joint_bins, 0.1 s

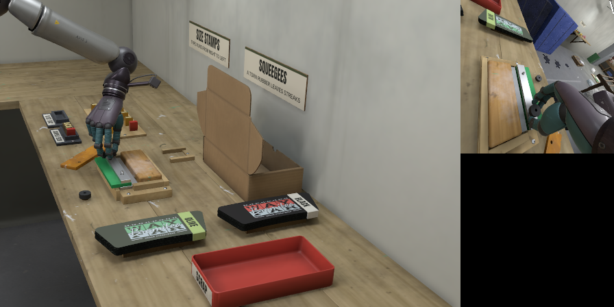R joints -12 50 4 69 -31 87 138, 584 38 66, 0 0 -100, -41 -91 0, 25, tips 16 26 124, 24 67 126, 6 66 125, -10 43 56, -22 42 51. Torso joints 605. Base. Camera 676 -1388 631, 14 92 -37, 99 -14 4

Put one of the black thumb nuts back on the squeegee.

132 117 133 149 109 100 106 75 128 128 128 128 129 128 128 128 128 128 128 128 128 128 128 128 128 128 128
